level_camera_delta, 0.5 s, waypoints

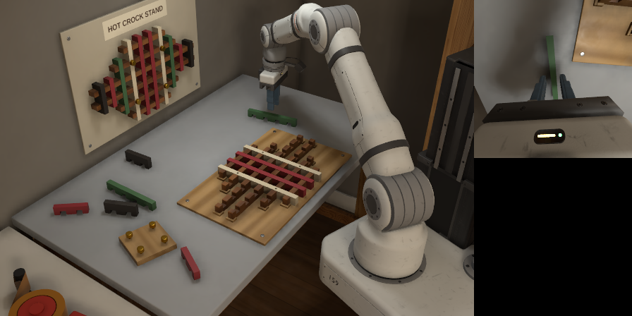R 99 808 1495, 0 100 1, -45 1 -89, 27. Base. Camera 1671, -1 56 83, 100 2 0

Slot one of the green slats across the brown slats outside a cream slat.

R497544501500500500500 B500500500
